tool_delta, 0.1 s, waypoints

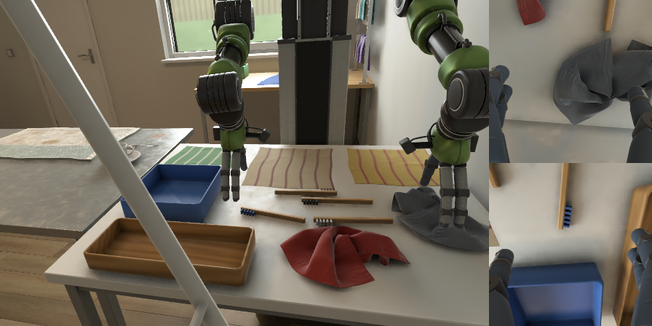R -42 346 658, 0 100 0, -20 0 -98, 126, tips 0 -75 146, 12 74 147, -12 74 147. L 359 346 524, 0 100 0, 20 0 98, 126, tips 0 75 145, 12 -74 147, -12 -74 147. Base. Camera 451, -3 42 91, 100 7 0

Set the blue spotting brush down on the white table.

R500501520 L500499519 B500500500
